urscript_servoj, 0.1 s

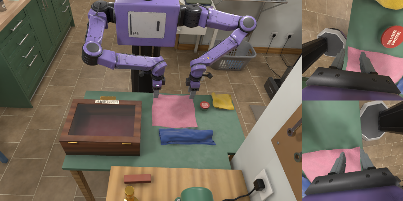R joints 78 7 74 106 -79 -92 39, 310 66 37, 0 -1 -100, -100 -2 0, 44. L joints 91 82 53 137 -96 -78 -6, 301 280 29, 0 0 -100, 100 1 0, 46. Torso joints 846. Base. Camera 1200 9 931, -68 2 -73, -1 100 4
servoj([1.3586, 0.1262, 1.2850, 1.8491, -1.3868, -1.6017, 0.6771]) # right
rq_move(135) # right
servoj([1.5962, 1.4390, 0.9165, 2.3997, -1.6752, -1.3686, -0.1066]) # left
rq_move(130) # left
set_torso([0.846])
set_base([0.000, 0.000, 0.0000])

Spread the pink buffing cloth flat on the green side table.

servoj([1.3670, 0.1276, 1.2979, 1.8573, -1.3671, -1.6189, 0.6857]) # right
servoj([1.6253, 1.4586, 0.9311, 2.4278, -1.6296, -1.4147, -0.0982]) # left
set_base([0.000, 0.000, -0.0002])
